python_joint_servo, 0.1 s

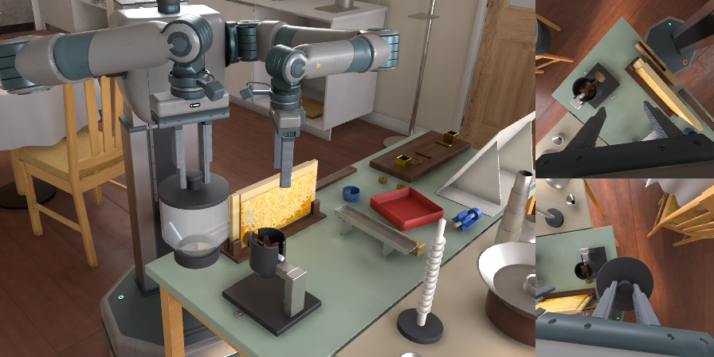R joints 105 28 -86 76 -80 103 -130, 690 -176 374, 0 0 -100, 0 -100 0, 35. L joints 98 28 -88 106 98 -94 -31, 565 87 270, 0 1 -100, -94 33 0, 86. Torso joints 697. Base. Camera 1532 -478 849, -77 42 -47, 46 89 3
right.servo_j([1.827, 0.480, -1.505, 1.335, -1.390, 1.796, -2.263])
right.gripper.move(0.035)
left.servo_j([1.706, 0.482, -1.537, 1.850, 1.708, -1.634, -0.535])
left.gripper.move(0.086)
torso.move(0.697)
base.move(0.000, 0.000, 0.000)

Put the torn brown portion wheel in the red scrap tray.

right.servo_j([1.827, 0.500, -1.506, 1.328, -1.397, 1.803, -2.291])
right.gripper.move(0.025)
left.servo_j([1.682, 0.426, -1.535, 1.797, 1.683, -1.632, -0.734])
left.gripper.move(0.081)
